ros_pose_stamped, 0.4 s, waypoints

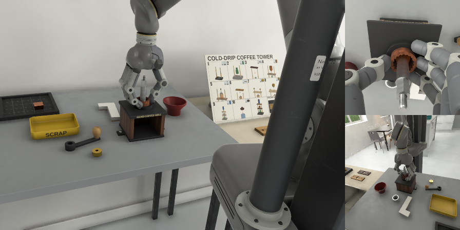R 484 298 122, 0 0 -100, -25 97 0, 39, tips 0 -30 174, 30 22 176, 0 32 178, -30 22 176. Camera -400 409 491, 88 -21 -43, -19 -98 9
pose: {position: {x: 0.4839, y: 0.2984, z: 0.1217}, orientation: {x: 0.126, y: -0.992, z: 0.000, w: 0.002}}
gripper: {position: 0.0387}
thumb: {thumb_x: 0.0000, thumb_y: -0.0302, thumb_z: 0.1740}
index: {index_x: 0.0303, index_y: 0.0223, index_z: 0.1761}
middle: {middle_x: 0.0000, middle_y: 0.0318, middle_z: 0.1783}
ring: {ring_x: -0.0303, ring_y: 0.0222, ring_z: 0.1761}

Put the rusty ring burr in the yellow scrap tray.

pose: {position: {x: 0.4837, y: 0.2983, z: 0.1325}, orientation: {x: 0.126, y: -0.992, z: 0.001, w: 0.002}}
gripper: {position: 0.0242}
thumb: {thumb_x: 0.0000, thumb_y: -0.0141, thumb_z: 0.1690}
index: {index_x: 0.0303, index_y: 0.0137, index_z: 0.1742}
middle: {middle_x: 0.0000, middle_y: 0.0113, middle_z: 0.1728}
ring: {ring_x: -0.0303, ring_y: 0.0142, ring_z: 0.1741}
